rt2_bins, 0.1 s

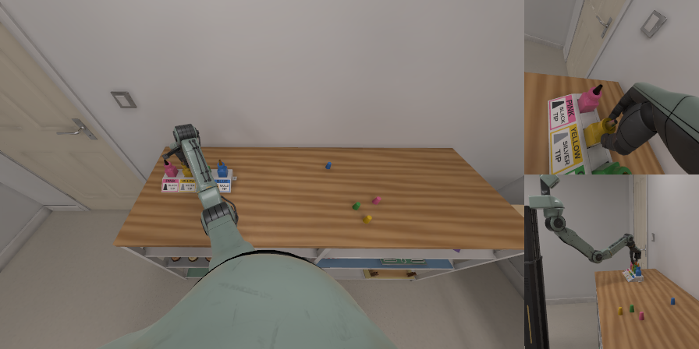R 677 439 124, 0 1 -100, 66 75 0, 17, tips 19 31 149, 21 80 150, 9 54 76, -14 52 68. Base. Head 5 50. Camera 106 6 758, 64 5 -77, 8 -100 0

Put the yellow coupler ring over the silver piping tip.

0 128 128 128 128 128 102 251 128 128 128 128 128 128 128 128 128 128 128 128 128 128 128 128 128
